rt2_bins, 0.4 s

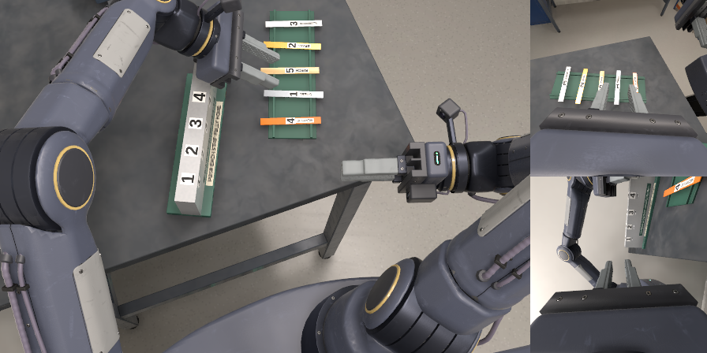R 273 -214 121, 39 92 -6, 8 -10 -99, 22. L 484 -185 88, -32 -67 -67, -90 43 0, 34. Camera 73 -10 844, 31 -12 -94, -40 -92 -1

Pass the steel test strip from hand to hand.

0 128 135 117 145 141 130 204 123 118 107 129 128 126 175
